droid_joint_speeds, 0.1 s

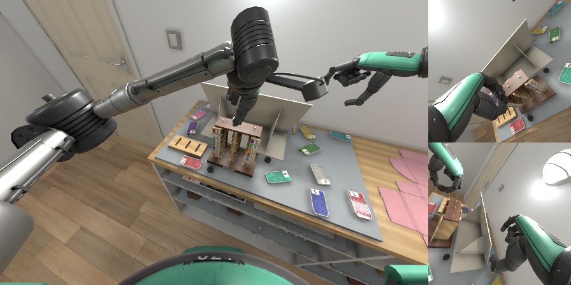R joints 96 93 -81 109 120 -50 -31, 469 -339 340, 28 22 -94, 72 60 35, 41, tips 15 9 117, 15 86 118, 6 44 75, -10 40 66, -22 39 59. L joints 83 12 -68 110 47 -105 55, 418 -67 294, 8 19 -98, -92 39 0, 19, tips 15 -28 125, 24 -62 126, 7 -63 125, -10 -43 56, -22 -42 51. Torso joints 335. Base. Head 0 45. Camera 100 0 541, 68 0 -74, 0 -100 0

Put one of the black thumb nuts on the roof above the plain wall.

[-0.02, 0.00, -0.02, 0.01, 0.00, 0.03, -0.02, 0.57, 0.000, 0.000, 0.000, 0.000, 0.000, 0.000, 0.000, 0.000, 0.000, 0.000, 0.000, 0.000, 0.000, 0.000, 0.000, 0.40, -0.38, -0.59, -0.92, 0.04, 0.09, 0.80, 0.95, 0.000, 0.000, 0.000, 0.000, 0.000, 0.000, 0.000, 0.000, 0.000, 0.000, 0.000, 0.000, 0.000, 0.000, 0.000, 0.013, 0.000, 0.000, 0.00, 0.00, 0.00]
